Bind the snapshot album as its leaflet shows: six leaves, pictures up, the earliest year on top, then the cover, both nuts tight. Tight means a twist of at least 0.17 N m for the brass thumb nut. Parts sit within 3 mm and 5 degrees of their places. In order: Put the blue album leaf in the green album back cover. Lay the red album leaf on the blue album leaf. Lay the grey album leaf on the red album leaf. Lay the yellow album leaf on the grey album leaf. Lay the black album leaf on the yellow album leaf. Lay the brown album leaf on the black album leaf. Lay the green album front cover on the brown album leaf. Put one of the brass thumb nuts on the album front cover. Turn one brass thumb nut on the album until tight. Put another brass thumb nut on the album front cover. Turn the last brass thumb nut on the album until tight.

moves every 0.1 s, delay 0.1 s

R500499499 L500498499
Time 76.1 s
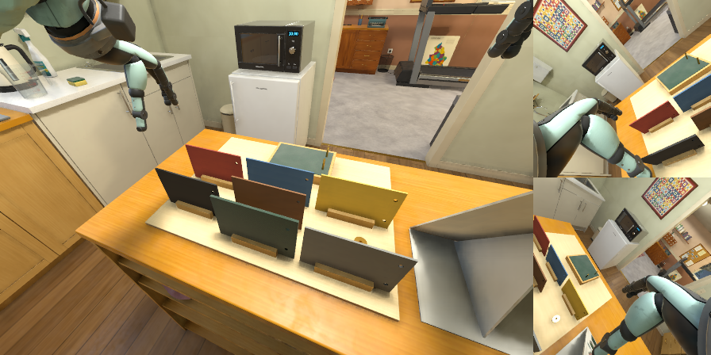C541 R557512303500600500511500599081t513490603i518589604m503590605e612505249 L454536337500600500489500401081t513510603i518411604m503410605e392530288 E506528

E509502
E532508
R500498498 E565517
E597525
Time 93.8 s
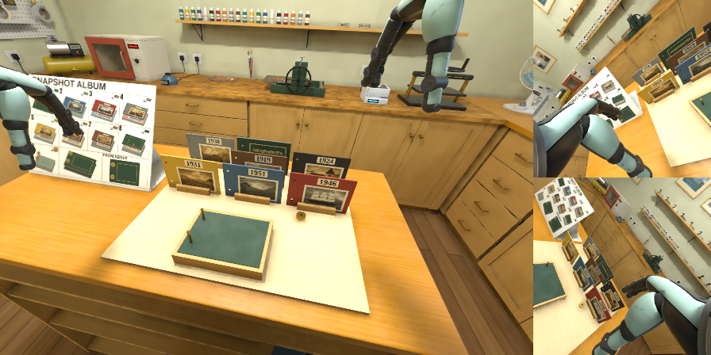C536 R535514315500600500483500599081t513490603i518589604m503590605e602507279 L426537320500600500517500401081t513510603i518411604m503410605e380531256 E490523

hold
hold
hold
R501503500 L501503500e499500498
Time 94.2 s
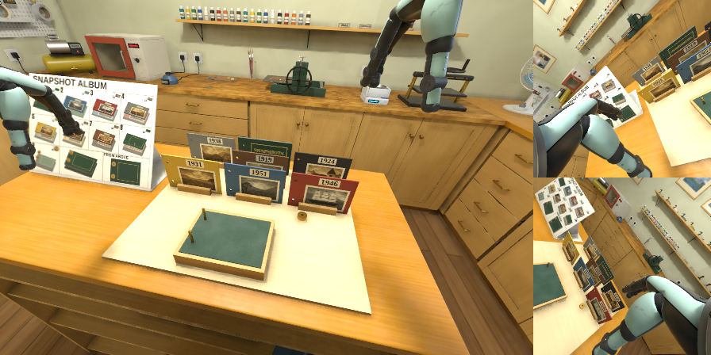C536 R535514315500600500483500599081t513490603i518589604m503590605e603507279 L426538320500600500517500401081t513510603i518411604m503410605e381531256 E490523

R499511502499500500500e500509501 L500512501499500500500e498499495
R499519502e500515501 L499520502e497506495
R500523502e501521503 L499523501e496513497
R500522500e501522504 L500522499e496516499
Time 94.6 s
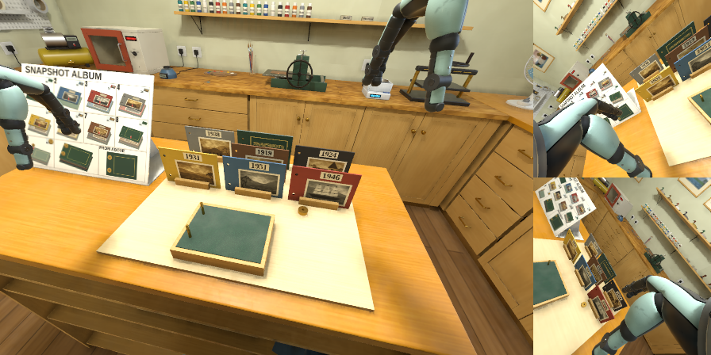C538 R536514313500600499483501599081t513490603i518589604m503590605e603505276 L427538318500600499517499401081t513510603i518411604m503410605e380526252 E490523

R501516497e500520503 L501516497e497515500
R502508494501500500500e498517502 L501506495501500500500e499513502
R501499493e498508500 L501498495e500506501
hold
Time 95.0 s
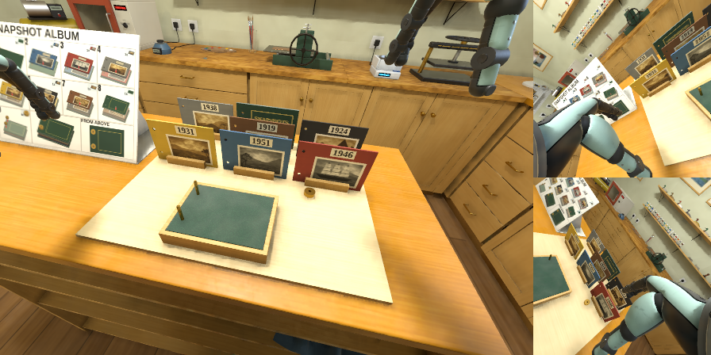C542 R537509304500600499483501599081t513490603i518589604m503590605e605501268 L428532310500600499517499401081t513510603i518411604m503410605e380519242 E490523

L501496497
L500499498500500500500
R501500500 L500500500
hold
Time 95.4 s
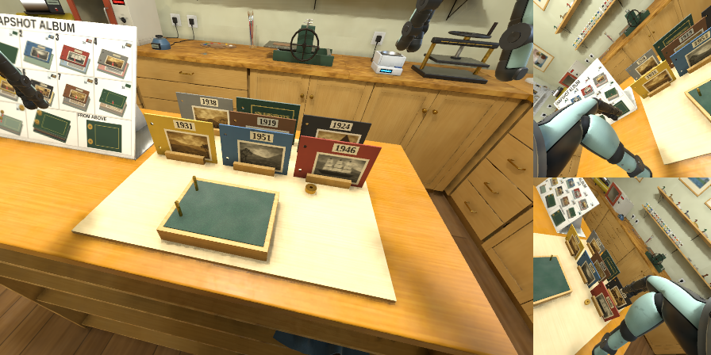C541 R537508304500600500483500599081t513490603i518589604m503590605e605501268 L428532309500600500517500401081t513510603i518411604m503410605e380519243 E490523

hold
Li501500500m501500500
Li502500500
Lm502500500
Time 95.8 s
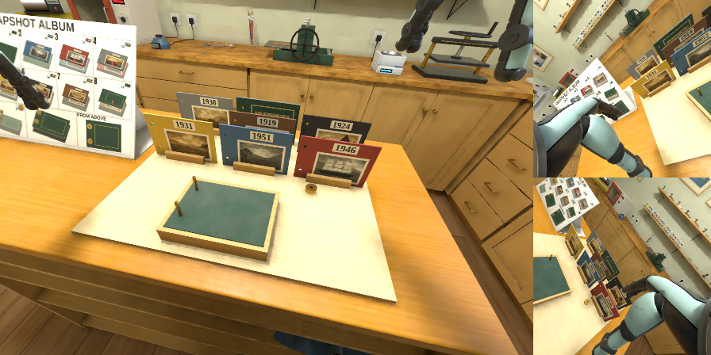C541 R537508304500600499483501599081t513490603i518589604m503590605e605501268 L428532309500600499517499401081t513510603i518411604m504410605e380519242 E490523

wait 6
Ri501500500m501500500
Ri502500500
Rm502500500
hold
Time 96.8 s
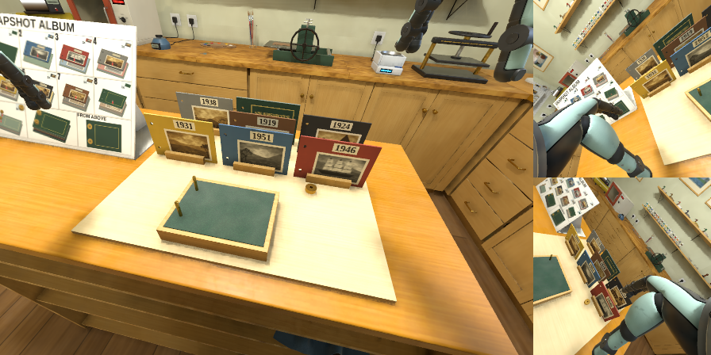C541 R537508304500600499483501599081t513490603i520589604m505590605e605501268 L428532309500600500517499401081t513510603i520411604m506410605e380519242 E490523

hold
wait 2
Rt500503501i500494501m500496500 L501502498500507500500t500497501i500507501m500504500
Rt500509501i500488501m500491500 L501505498500515500500t500491501i500512501m500509500
Rt500511501i500486501m500488500 L501506498500518500500t500489501i500514501m500512500
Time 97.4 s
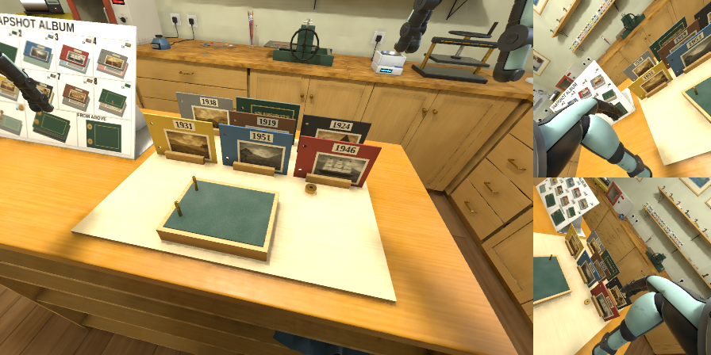C541 R537508304500600499483501599081t513491604i520585605m505587605e605501268 L428533309500600499509499400081t513509604i520416605m506413605e380520242 E490523

Rt500512500i500489500m500488500 L501506497501518500500t500488500i500512500m500512500
Rt500511500i500489500m500488500 L501506497501518500500t500489500i500511500m500512500
Rt500511500i500489500m500488500 L501506498500518500500t500489500i500510500m500512500
Rt500512500i500489500m500488500 L501506498499518500500t500489500i500504500m500510500
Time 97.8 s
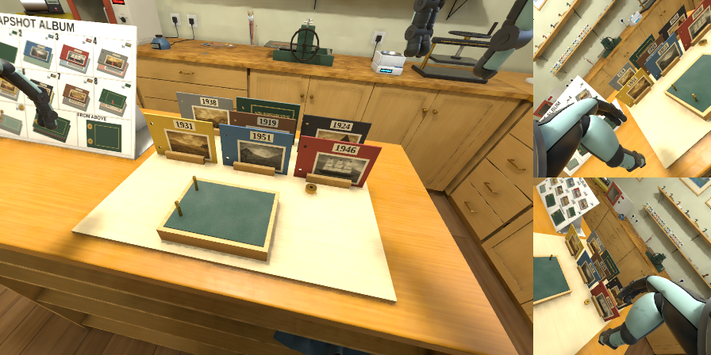C541 R537508304500600499483501599049t513507605i520567606m505570605e605501268 L429537309500600500477500403049t513493605i520433606m506430605e376525239 E490523

Rt500511500i500495500m500490500 L502506498500517499500t500496500i500504500m500505500
Rt500505500i500496500m500495500 L502506498500517499500t500497500m500503500
Rt500503500m500497500 L501506498500518500500t500498500i500503500m500502500
Ri500497499 L501506498500518500500t501487498i500507499m500507499
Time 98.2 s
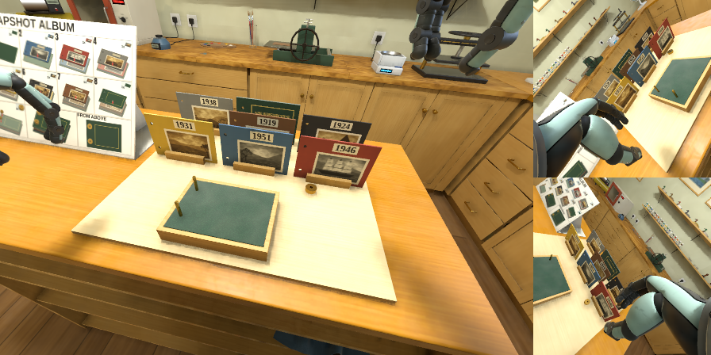C541 R537508304500600499483501599033t513516605i520561606m505561605e605501268 L429539308500600500455500411039t513487605i520436606m506436605e375528238 E490523

Rt501512497i500493498m500493498 L502506497500518500500t500499500i500501500m500501500
Rt500503500i500498500m500498500 L502506497500518500500t500501500i500498500m500499500
Rt500499500i500502500m500501500 L501506498500518500500
Rt499496501i500503501 L501507499500517500500
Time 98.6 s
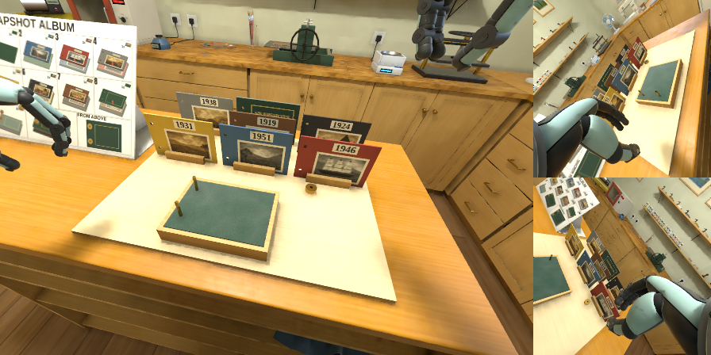C541 R537508304500600499483501599022t513522604i520557605m505557605e605501268 L430543308500600500432500427034t513484604i520438605m506438605e374532239 E490523

L501508499500517500500m500499500
L501510499500518500500
L501513500500517500500
L500519504500514501500
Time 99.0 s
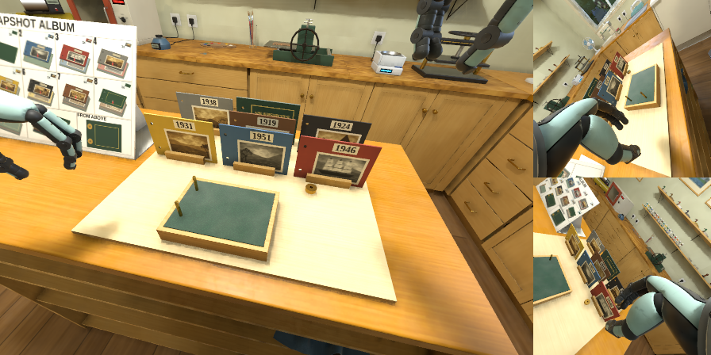C541 R537508304500600499483501599028t513519604i520559605m505560605e605501268 L430548308501600500415501448036t513485604i520437605m506436605e374536242 E490523

L498525508500510501500
L498524509500505500500
L498520508
L499511504
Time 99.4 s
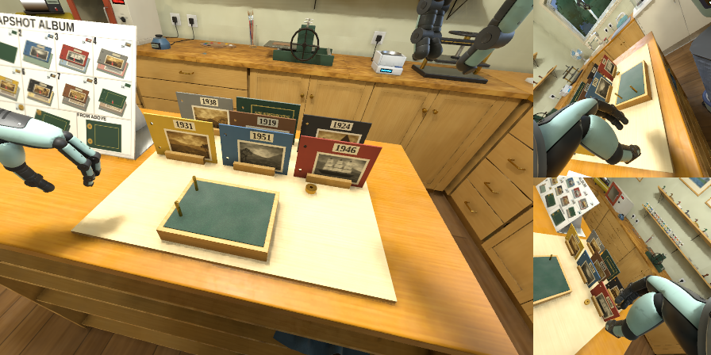C542 R537508304500600499483501599028t513519604i520559605m505560605e605501268 L429559312500600500409500459036t513485604i520437605m506436605e375543245 E490523

L500502500
hold
hold
hold
hold
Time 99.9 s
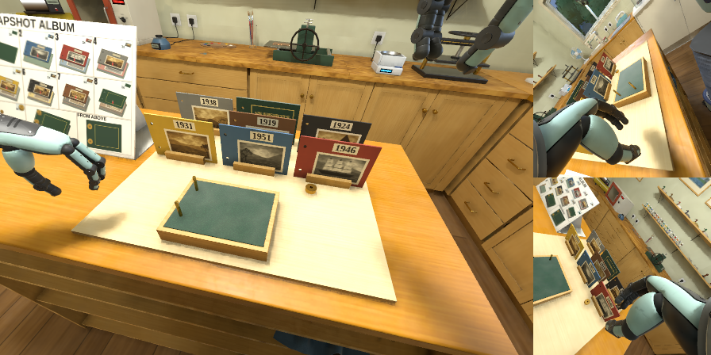C541 R537508304500600499483501599028t513519604i520559605m505560605e605501268 L429560312500600500409500459036t513485604i520437605m506436605e375543245 E490523

R500498498
L501497498
R501497498
hold
hold
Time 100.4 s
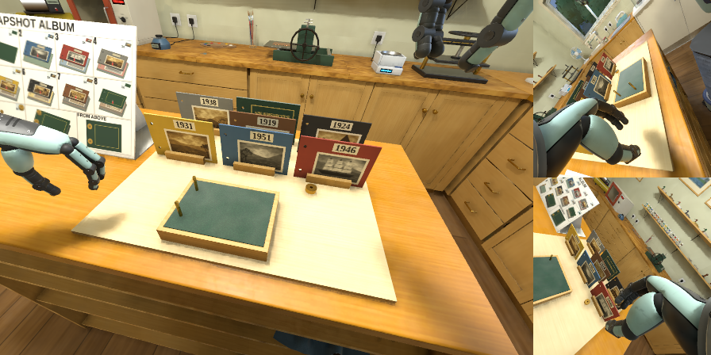C541 R537508304500600500483501599028t512519604i520559605m505560605e605500268 L429560312500600500409500459036t513485604i520437605m506436605e375543245 E490523

hold
R500499499
R500499501501500500500
R499499503503499501500
R498498507505499501500
R497498511506498501500
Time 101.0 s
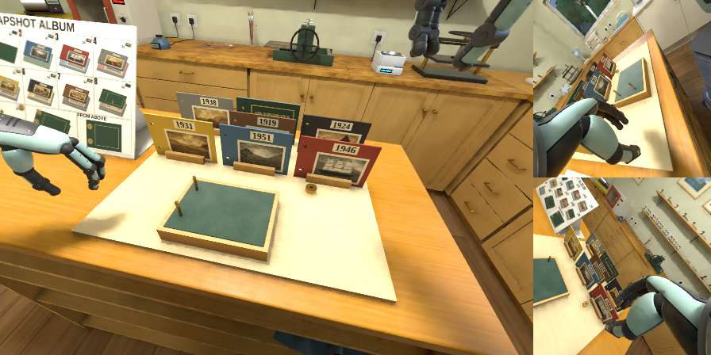C541 R537508305500600503483497598028t512519604i520559605m505560605e605501268 L429560312500600500409500459036t513485604i520437605m506436605e375543245 E490523

R495498514508497501500e500503504
R494497518511497501500e500503504
R493495520514496501500e500505506
R492493523516494501500e500507507
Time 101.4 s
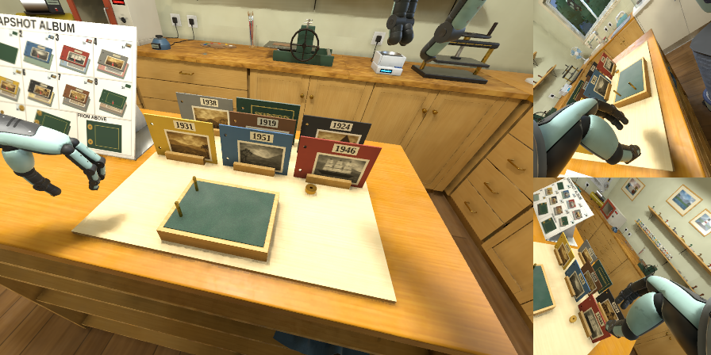C541 R534507315498598519478481596028t512519604i520559605m505560605e605503270 L429560312500600500409500459036t513485604i520437605m506436605e375543245 E490523

R492491526518493500500e501508508
R491489527521491499500e501509508
R490485527525490497500e501510508
R489482526528489495500e501511509
